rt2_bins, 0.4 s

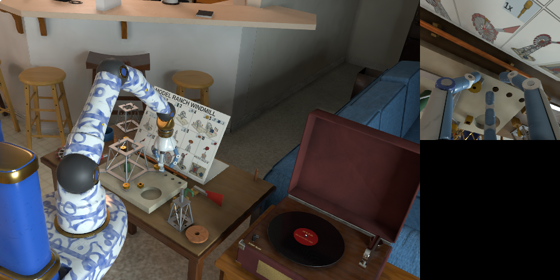R 570 -3 61, 0 0 -100, -29 -96 0, 40, tips 0 -29 147, 24 14 147, -24 14 147. Base. Camera -656 -642 1009, 81 30 -51, 39 -92 8

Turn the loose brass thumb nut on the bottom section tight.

0 128 155 128 128 128 128 184 128 127 128 128 128 128 128 128 128 128 128 128
